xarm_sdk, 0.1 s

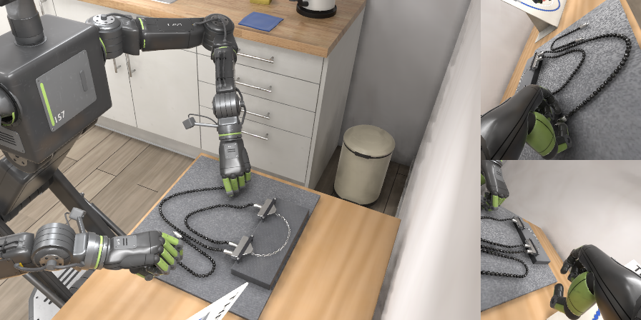R 509 -232 96, 47 22 -86, 63 60 50, 9, tips 17 29 106, 18 64 108, 6 43 74, -10 40 66, -21 39 60. L 473 114 0, 8 5 -100, -50 86 0, 9, tips 18 -30 106, 18 -64 108, 6 -44 74, -10 -40 66, -21 -39 60. Base. Camera 851 -666 830, -32 70 -64, 90 43 2
right.set_servo_cartesian([509.3, -232.2, 95.9, 150.0, 8.3, 129.0])
right.set_gripper_position(84)
right.move_thumb(17.5, 29.3, 106.3)
right.move_index(17.9, 64.1, 108.0)
right.move_middle(6.4, 43.5, 74.0)
right.move_ring(-9.8, 40.0, 66.2)
right.move_little(-21.4, 39.0, 59.7)
left.set_servo_cartesian([473.2, 114.1, -0.4, 179.8, 5.7, -149.8])
left.set_gripper_position(82)
left.move_thumb(17.8, -29.8, 106.4)
left.move_index(18.1, -64.5, 107.9)
left.move_middle(6.1, -43.5, 74.1)
left.move_ring(-10.0, -40.1, 65.9)
left.move_little(-21.1, -38.7, 59.7)
base.move(0.0, 0.0, 0.0)

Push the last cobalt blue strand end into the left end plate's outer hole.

right.set_servo_cartesian([509.2, -232.0, 95.9, 150.0, 8.3, 129.0])
right.set_gripper_position(87)
right.move_thumb(17.6, 28.9, 106.4)
right.move_index(18.1, 64.3, 107.7)
right.move_middle(6.4, 43.5, 74.2)
right.move_little(-21.2, 39.0, 59.8)
left.set_servo_cartesian([473.1, 113.6, -5.4, 179.9, 5.8, -149.8])
left.set_gripper_position(80)
left.move_thumb(17.9, -29.6, 106.4)
left.move_middle(6.6, -44.2, 73.8)
left.move_ring(-10.1, -40.2, 65.4)
left.move_little(-20.8, -39.2, 60.1)
